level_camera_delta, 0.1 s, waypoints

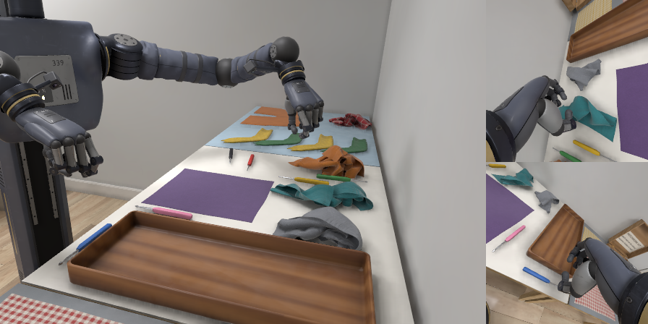R -290 261 597, 10 99 -3, 95 -11 -28, 12, tips 17 27 106, 18 65 107, 6 44 73, -10 40 65, -22 39 59. L 146 237 841, 11 99 2, -30 1 95, 13, tips 17 -27 106, 17 -66 108, 6 -43 74, -10 -40 66, -21 -39 59. Base. Camera 401, 1 34 94, 100 -4 0

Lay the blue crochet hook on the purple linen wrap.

R502518501501500503499t500500500i499501500m500500502r500500501l501500501 L538527541501518496499t500499500i500499500m500500500r500500501l500500500 B500500500
